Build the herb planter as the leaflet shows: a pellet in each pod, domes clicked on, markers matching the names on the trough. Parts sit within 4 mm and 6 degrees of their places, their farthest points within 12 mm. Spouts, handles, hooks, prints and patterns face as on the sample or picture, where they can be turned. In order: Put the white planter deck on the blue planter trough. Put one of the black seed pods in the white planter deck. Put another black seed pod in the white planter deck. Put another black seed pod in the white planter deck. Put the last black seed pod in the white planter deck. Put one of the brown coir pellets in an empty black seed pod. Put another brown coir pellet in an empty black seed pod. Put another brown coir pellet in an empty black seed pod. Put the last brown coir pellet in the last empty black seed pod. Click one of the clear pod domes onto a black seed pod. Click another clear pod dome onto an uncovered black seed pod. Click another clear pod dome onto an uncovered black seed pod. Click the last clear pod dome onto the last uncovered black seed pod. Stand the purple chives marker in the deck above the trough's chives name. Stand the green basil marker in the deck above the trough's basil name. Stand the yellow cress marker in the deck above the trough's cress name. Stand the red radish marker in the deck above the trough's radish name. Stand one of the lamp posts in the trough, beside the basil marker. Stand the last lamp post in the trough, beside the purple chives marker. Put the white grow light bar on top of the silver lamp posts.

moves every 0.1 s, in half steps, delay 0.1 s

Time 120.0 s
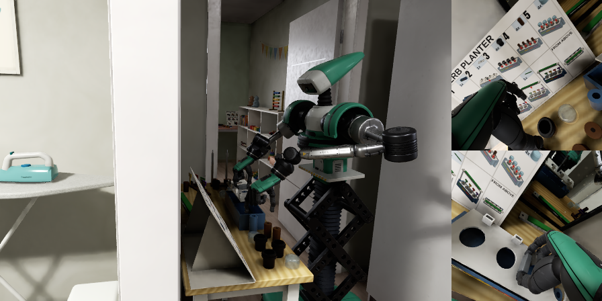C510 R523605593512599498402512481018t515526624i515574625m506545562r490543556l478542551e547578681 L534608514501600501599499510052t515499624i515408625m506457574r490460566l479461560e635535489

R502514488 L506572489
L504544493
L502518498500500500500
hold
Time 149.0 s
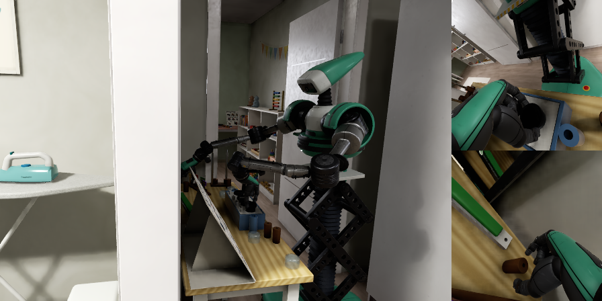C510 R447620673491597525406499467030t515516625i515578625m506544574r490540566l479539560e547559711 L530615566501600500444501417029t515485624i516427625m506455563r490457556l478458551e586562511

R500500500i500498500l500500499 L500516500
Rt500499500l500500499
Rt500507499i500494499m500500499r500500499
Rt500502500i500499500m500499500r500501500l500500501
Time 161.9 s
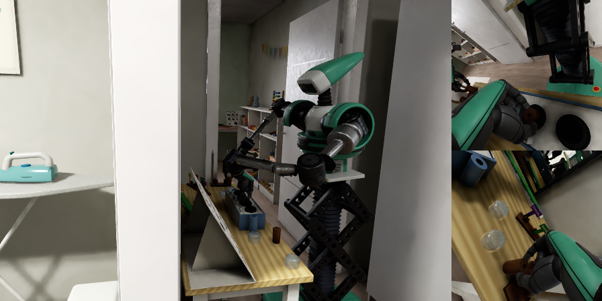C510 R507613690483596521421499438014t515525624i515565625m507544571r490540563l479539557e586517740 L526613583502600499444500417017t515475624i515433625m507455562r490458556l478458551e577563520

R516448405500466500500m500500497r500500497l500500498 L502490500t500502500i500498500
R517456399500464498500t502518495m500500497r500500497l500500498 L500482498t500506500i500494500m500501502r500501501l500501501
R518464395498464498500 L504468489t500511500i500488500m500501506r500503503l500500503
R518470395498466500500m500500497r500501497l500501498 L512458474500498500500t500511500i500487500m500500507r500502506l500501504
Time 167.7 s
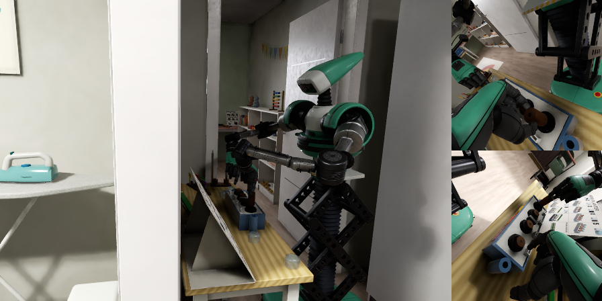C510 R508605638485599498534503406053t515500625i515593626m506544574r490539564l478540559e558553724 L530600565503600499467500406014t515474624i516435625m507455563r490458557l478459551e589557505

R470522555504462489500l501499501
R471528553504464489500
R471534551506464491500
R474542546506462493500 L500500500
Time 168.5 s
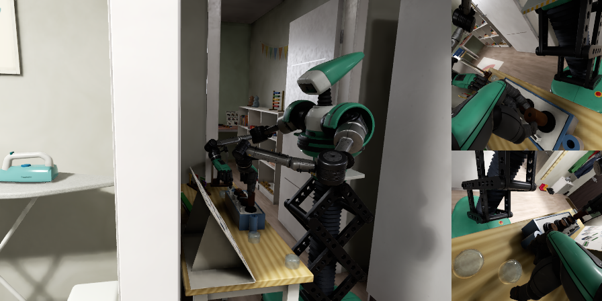C510 R500619655498600499573500432053t515500625i515593626m506544575r490540566l479539560e549560712 L530600565503600500467500406014t515474624i516435625m507455563r490458556l478458551e589557505

R500508500
hold
hold
R500518502t500503500i500497500 L500510500498500502500
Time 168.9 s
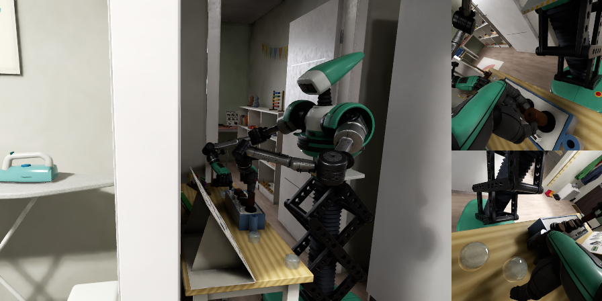C510 R500621655500600500576500435053t515500625i515593626m506544575r490540566l479539560e548560710 L530600565503600500467500406014t515474624i516435625m507455563r490458556l478458551e589557505

R500534502 L500524500
R500538500t500503500 L500550500
R500526500t500503500i500497500 L500568500
R500514500t500503500 L502560500e505514505
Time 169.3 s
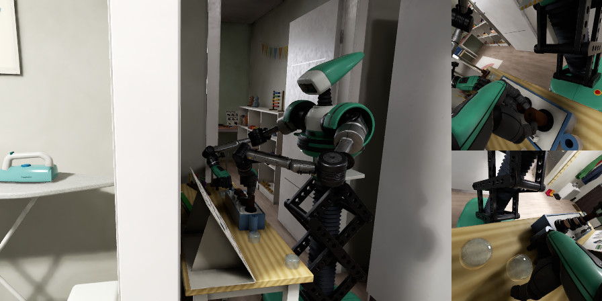C510 R499627655500600500576500435049t515503625i515590626m506544575r490540566l479539560e548562709 L530607565502600498467499406014t515474624i516435625m507455563r490458556l478458551e590560506

Rt500503500i500497500 L500534500
Rt500503500i500497500 L500512500
Rt500503500
Rt500503500i500497500
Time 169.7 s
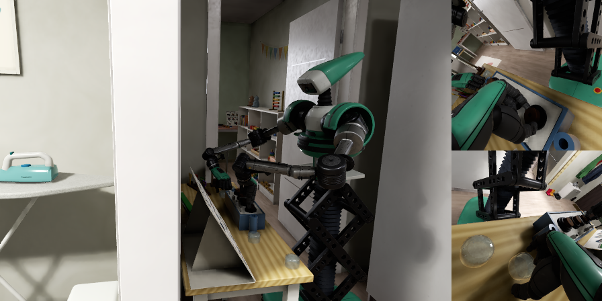C510 R499628655499600500576500435044t515507625i515587626m506544575r490540566l479539560e548562708 L530614565502600499467499406014t515475624i516435625m507455563r490458556l478458551e590561507

Rt500503500i500497500
R500500500t500503500i500497500
Rt500503500i500497500
Rt500503500i500497500
Rt500503500i500496500
Rt500503500i500496500 Lt503482495i502515495r500499500
Rt500503500i500495500
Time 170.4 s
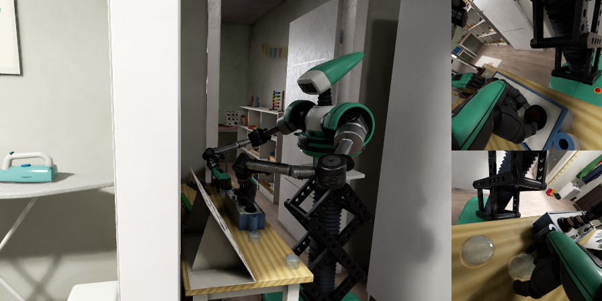C510 R499629655499600500576500435033t515513625i515579626m506544575r490540566l479539560e548563708 L530614565502600499467500406014t516475624i516435625m507455563r490458556l478458551e590561507

Rt500504500i500494500
Rt500504500i500494500
Rt501500500i500498500
Rt501507499i501492498m500500499r500500499l500500499
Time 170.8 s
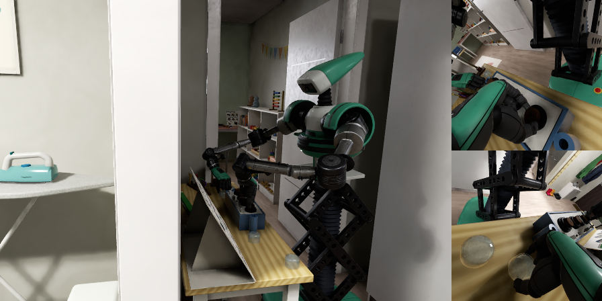C510 R499629655499600500576500435031t515514625i515576626m506544574r490540566l479539560e548563708 L530614566502600499467500406014t517475624i516435625m507455563r490457556l478458551e590561507

Rt501514498i502486497m500500497r500500497l500500497
Rt501519497i502482496l501500497
Rm500500497r500500497
Rt501519497i502482497m500500497r500500497l501501497 Lt500482495
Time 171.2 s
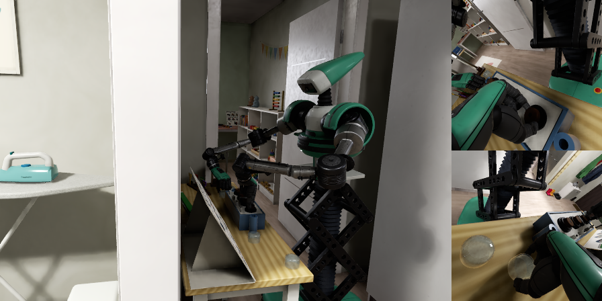C510 R499629655499600500576500435028t515516624i515574625m506544572r490540563l479539557e548563708 L530614566502600499467500406014t517475624i516435625m507455563r490457556l478458551e590561507

Rm500500497
Rm500500497r500500497 Lt500483495i501514496
R500480498m500500497r500500497l500500498 Lt501492498i501507498
R501452494500498500500e496480511 L500500500t501500500i501500500
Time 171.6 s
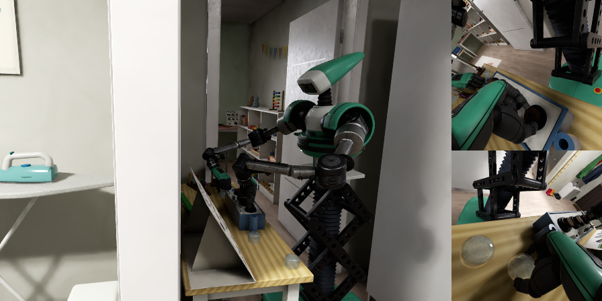C510 R499626655499600500576500435027t515516625i516574626m506544567r491540559l479540554e548562709 L530614566502600499467500406015t516475624i515435625m507455563r490457556l478458551e590561507

R506428479498496498500i501483496m500500497r500501497l500500498e492474511 Lt501501500i501499500
R517418459497496495500 L500498500t500501500i500498500
R526422436497496495500m500500497l500501499 L500494500t500502500i500498500
R531432421497496495500 L500486498t500503500i500497500
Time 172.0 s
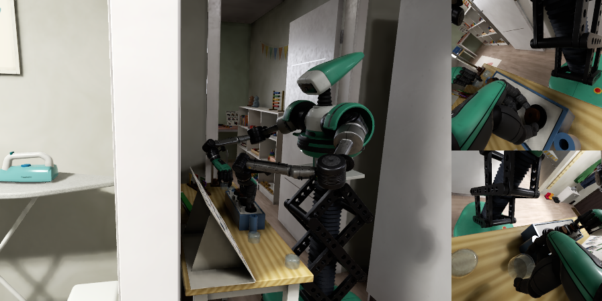C510 R503610645502600498578498437027t515516625i515573626m506544564r491541557l479540552e546558710 L530613566502600499467499406019t516478625i516433625m507455563r490457556l478458551e590561507

R535446409497496495500m500501498r499501499l500501499 L501472494t500508500i500490500m500501505r500501504l500501501
R536456405495494495500 L501458486t499512500i499485501m500501506l501502505
R539468402495494495500 L502456464500502500500t499516500i499481501m500500506r500502507l500502504
R540476398497496495500e476508448 L502464433500504500500t499516500i499483500m499500506l501502506
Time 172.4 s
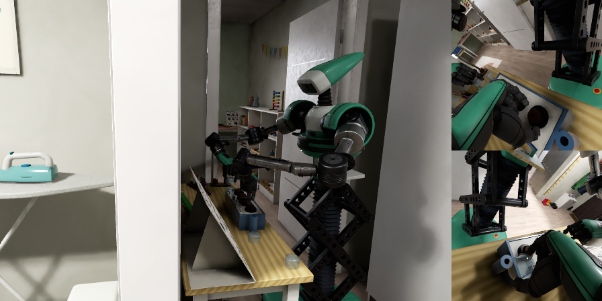C510 R510602628505600496580494440028t515516625i515573626m506545563r490542556l478541551e542560702 L530606562502600499466499406036t516489625i515418626m507456568r490459560l478460554e591558505

R540486398497496495500r500502499l500501500 L503480409502506500500m499500505r500500503
R540496398495496495500 L504494401502506500500r500500502l501501504
R535510411495496495500 L506514405500506500500i500498500m500500502r500500502
R526522432 L504530411500506500500
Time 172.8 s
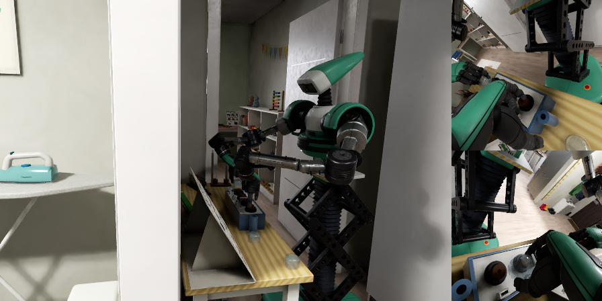C510 R519602606509599494581489443028t515516625i515573626m506545563r490543556l478542551e538563689 L531606540501600500462500408053t515500625i515407625m506456574r490459565l479461559e596555500

R516522461498498500500 L502552423500506500500e507500495
L501570439500506500500r500501501e499508504
R500502498 L500574461500506500500e494514509
L502564482500506500500
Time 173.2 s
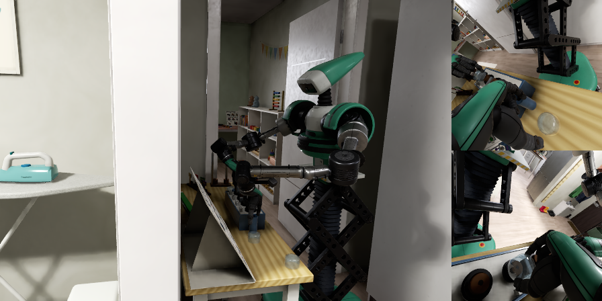C510 R520604602509599493582489443028t515516625i515574626m506545563r490543556l478542551e538564685 L531619529501600501458501409053t515500625i515407625m506456574r490460566l479461559e597556501

L501542494
Rt500518497 L500518498
hold
hold
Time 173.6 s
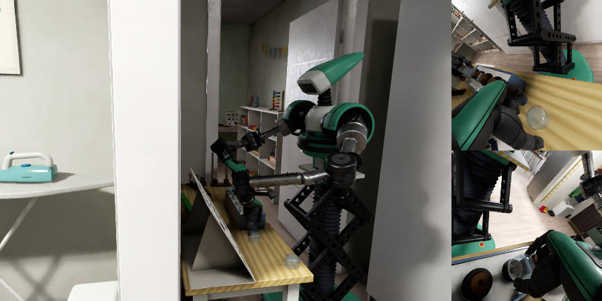C510 R520604602509599493582489443028t515516625i515574626m506545563r490543556l478542551e538565685 L531623529501600500457501410053t515500625i515407625m506456574r490460566l479461559e596558502

R502502500
R502512500t501526494i503474493
R502522500t502529492i504472491
R502524500t502531492i505470491
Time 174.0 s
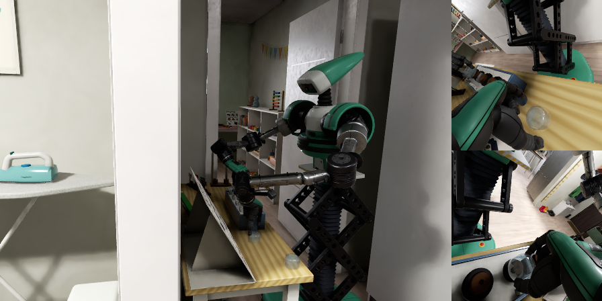C510 R520607602509599493582489443028t515516624i514574625m506545563r490543556l478542551e538565685 L531623529501600500457501410053t515500625i515407625m506456574r490460566l479461559e596558502

R502518500
R505510497
R509504494i502470490
R511504494505500507500
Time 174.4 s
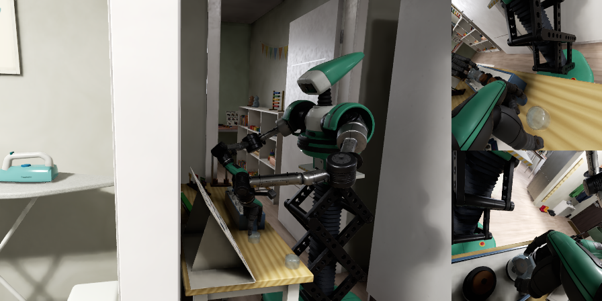C510 R521609601509599493582489443028t513516624i517574626m506545563r490543556l478542551e539567685 L531623529501600500457501410053t515500625i515407625m506456574r490460566l479461559e596558502

R509504494509500514500
R505504495509500516500
R505506497506500511500
R502514502
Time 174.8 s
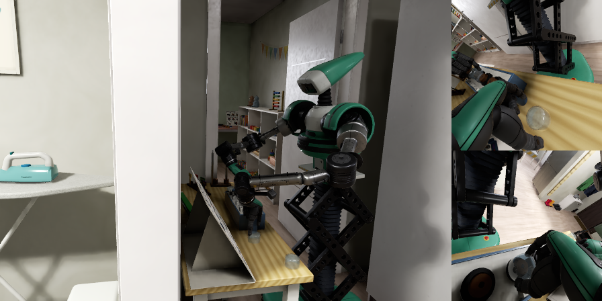C510 R522610601499600499582500443028t514516624i515574625m506545563r490543556l478542551e538566685 L531623529501600500457501410053t515500625i515407625m506456574r490460566l479461559e596558502

R499522504502500500500
R497530504e500502498
R497536504t504531492i504470491
R497536504
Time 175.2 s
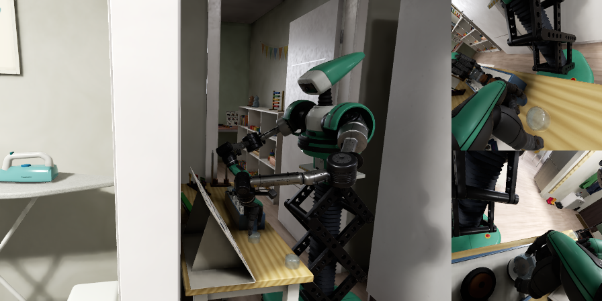C510 R522612601498600499582501443028t514516624i514573625m506545563r490543556l478542551e538565685 L531623529501600500457501410053t515500625i515407625m506456574r490460566l479461559e596558502

R497532504
R497516504
R497502504
R497488504 L496500499
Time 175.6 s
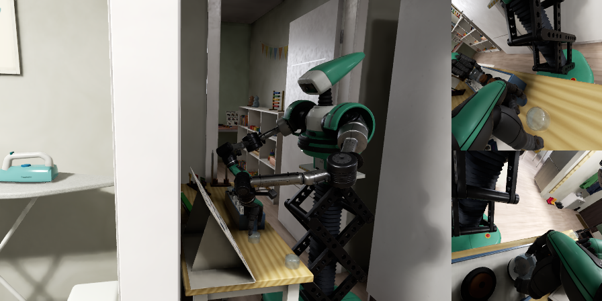C510 R522611601499600500582501443028t514516624i514573625m506545563r490543556l478542551e538565685 L531623529501600500457501410053t515500625i515407625m506456574r490460566l479461559e596558502

R497480504
R500480502
hold
hold
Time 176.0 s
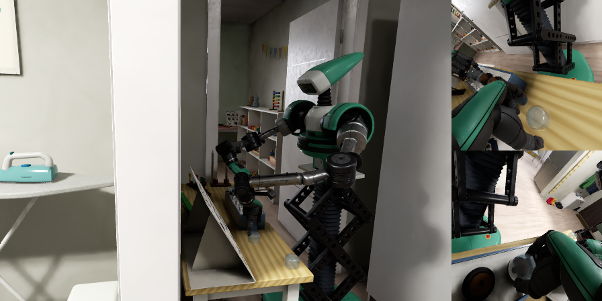C510 R522609601499600500582501443028t515516624i514573625m506545563r490543556l478542551e538565685 L531623529501600500457501410053t515500625i515407625m506456574r490460566l479461559e596558502

hold
R498510500500500498500
R496520499503500496500
R498516500
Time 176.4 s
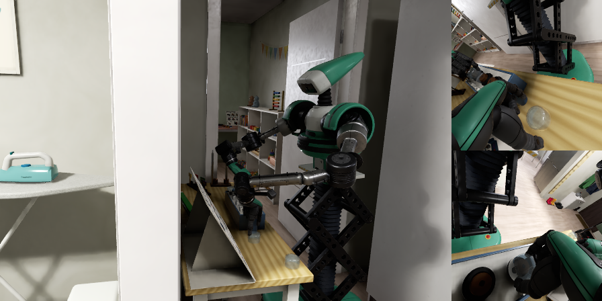C510 R522611601501600501582500443028t515516624i514573625m506545563r490543556l478542551e538565684 L531623529501600500457501410053t515500625i515407625m506456574r490460566l479461559e596558502

R500506500
hold
hold
Rt501516498i503485497 L500518500t500496500i500504500
R500502498t501500500i500499500 L500534502
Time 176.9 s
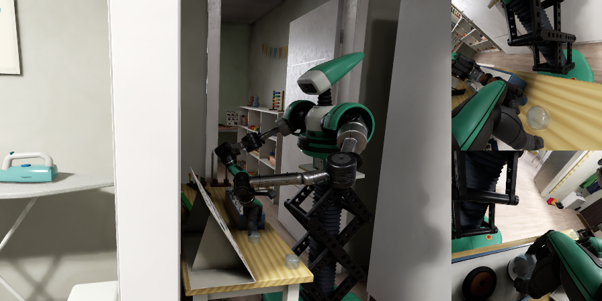C510 R522611601501600501582500443028t515516624i514573625m506545563r490543556l478542551e538565684 L531623529501600500457501410053t515500625i515407625m506456574r490460566l479461559e596559502

Rt500499500i500501500 L502536502t500496500i500504500
R500500498t500499500i500502500 L500526500t500496500i500504500
Rt500499500i500502500 L500514498t500496500i500504500
R500500498498500500500t500498500i500502500 Lt500496500i500504500
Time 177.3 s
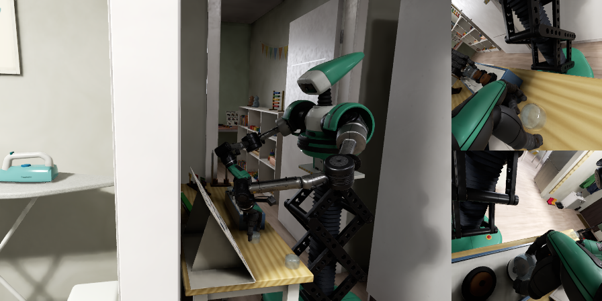C510 R522611601501600501582500443032t515513624i514576625m506545563r490543556l478542551e538565684 L531630529501600500457501410044t515494625i515413625m506456574r490460566l479461559e595561504

R500494498t500493500i500509500m500499504r500498504l501498502 L500500500t500496500i500504500
R502484500t500489500i501513500m500498507l500499503 Li500505500
R500466502500502500500t500489500i501515500m500499509r500498507l501498505 Lt500497500i500505500
R497454504498506502500r500500504l500499503 Lt500497500i500505500
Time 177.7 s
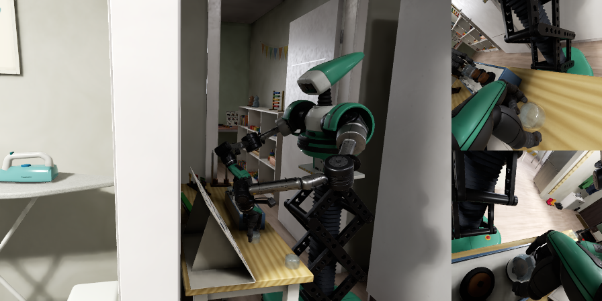C510 R522608601501600500582499443047t515503625i515588625m506543569r490541560l478541554e537565684 L531630529501600500457501410038t515490625i515419625m506456574r490460566l479461559e595561504

R494456509493516505500m500501504r500500504 Lt500497500i500505500
R491468514489524506500m500500503r500500502l500500502 Lt500497500i500505500
R490476520486530507500m500500502r500500502 Lt500496500i500505500
R487478522484532509500r500500502 Lt500496500i500505500
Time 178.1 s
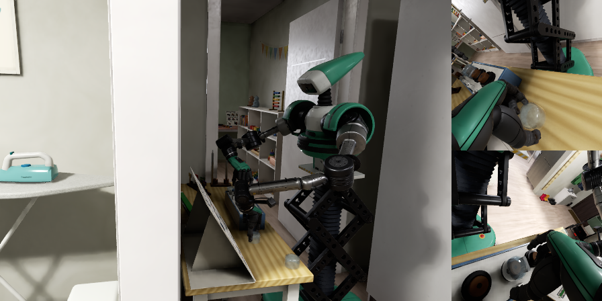C510 R520601602497600495574499433053t515500624i515593625m506543574r490541564l478540557e540563693 L531630529501600500457501410033t515487625i515424626m506456574r490460566l479461559e595561504

R485482521483532511500l500500502 Lt500496500i500506500
R485482521483532511500r500499501e530490563 Lt500495499i500506499r500500499
R485482521483534511500r500499501 Lt501488498i502512497m500500497r500500497l500499498
R485484521481534510500 Lt501482497i502517496l501500497
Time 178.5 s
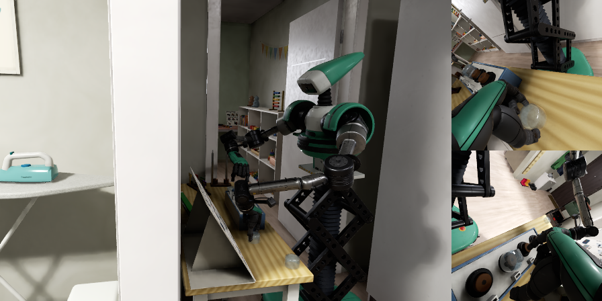C510 R516597607485598484554494416053t515500624i515593625m506543574r490540566l478540559e546562706 L531630529501600500457501410030t515486624i515426625m506456573r490460565l479461559e595561504

R487486522482532508500l501499501 Lm500500497r500500497
R487486522484532509500 Lt501481497i502517496m500500497r500500497l501500497
R485486521483534511500 Lm500500497r500500497
R485486521483534511500 Lm500500497r500500497l500500498
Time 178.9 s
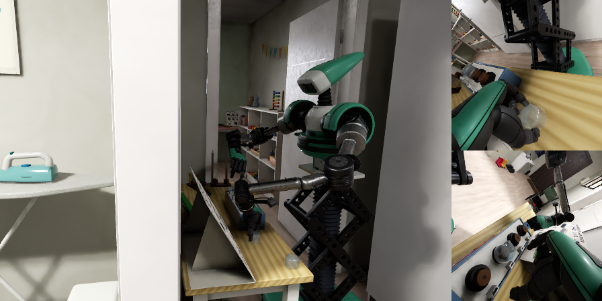C510 R513594611476594477536487408053t515500624i515593625m506543574r490540566l479539560e554559717 L531630529501600500457501410028t515485624i515427625m506456570r490460562l479461556e595561504

R487486522483532511500 Lm500500497r500500497l500500498
R485488523484534509500
R485490523484534509500 Lt501483497m500500497r500499498l500499498
R487490524484534509500
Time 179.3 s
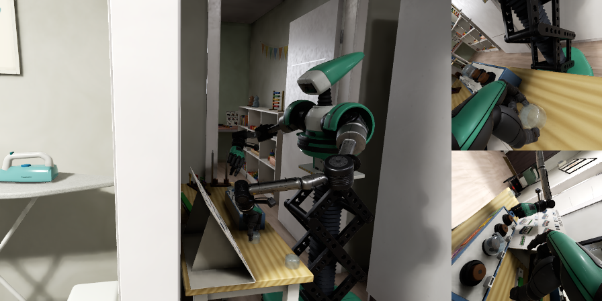C510 R510591615463589474514478404053t515500624i515593625m506543574r490540566l479539560e561555726 L531630529501600500457501410028t515484624i516427625m506456566r491460559l479461553e595561504

R488490526484534509500 Lm500500497r500499498
R486490526486536509500
R488492528486536507500 Lm500499498r499499499l500499499
R488494530485536505500
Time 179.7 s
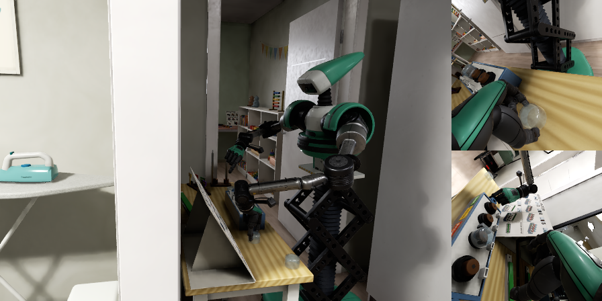C510 R506589621451584475492467406053t515500624i515593625m506543574r490540566l479539560e568551731 L531630529501600500457501410028t515484624i516427625m506456563r491459557l479460552e595561504

R487498532487536503500
R488500536487536503500 Lr500498499l500499499
R489504543488536499500
R489508551491538496500
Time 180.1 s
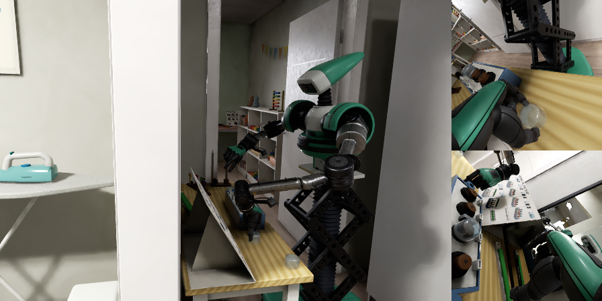C510 R504588629443580481467457416053t515500624i515593625m506543574r490540566l479539560e576553734 L531630529501600500457501410028t515484624i516427625m506455562r490457556l478458551e595561504

R492516560494536491500
R498526569495534485500
R502538576499528475500
R508546579501522467500e529458518
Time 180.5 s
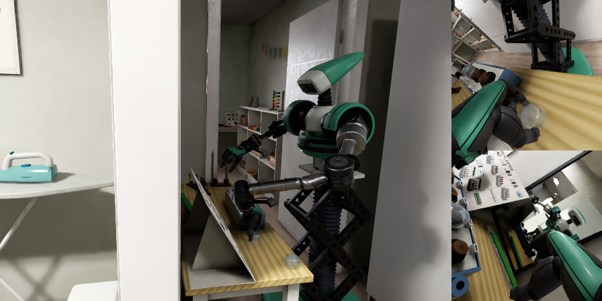C510 R503594643449585490444459428053t515500624i515593625m506543574r490540566l479539560e583548738 L531630529501600500457501410028t515484624i516427625m506455562r490457556l478458551e595561504

R510552578503514464500e530470512
R513556576506510462500
R513554572506508462500
R514556570506510462500e518496504
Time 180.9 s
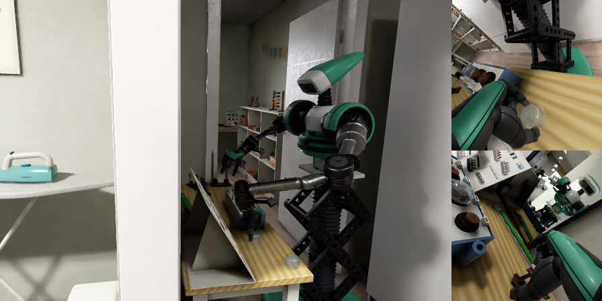C510 R506604657469595495431474432053t515500624i515593625m506543574r490540566l479539560e589542740 L531630529501600500457501410028t515484624i516427625m506455562r490457556l478458551e595561504

R512560570505512464500e520516500
R510562568503514466500e513516499
R509556555501516474500e502502500
R506546538501516484500 Lt502483497
